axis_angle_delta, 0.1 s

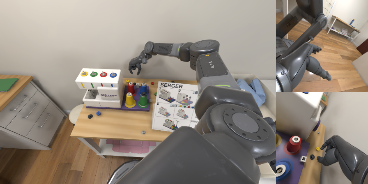R 572 -414 898, -1 1 -100, 80 60 0, 15, tips 15 25 124, 15 68 125, 6 43 74, -10 40 66, -21 40 59. L -82 334 539, -77 44 -47, 51 86 -3, 96, tips 15 12 123, 21 -106 124, 4 -106 125, -13 -107 122, -28 -104 102. Base. Head -37 49. Camera 61 -48 1419, 51 -40 -76, -61 -80 1

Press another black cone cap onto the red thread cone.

right position: 1.5 -0.6 -5.5; rotation: -0.04 -0.06 -1.00 6.5; thumb: 0.0 0.0 0.0; index: 0.0 0.0 0.0; middle: 0.0 0.0 0.0; ring: 0.0 0.0 0.0; little: 0.0 0.0 0.0
left position: 0.0 0.0 0.0
base: 0.0 0.0 0.0
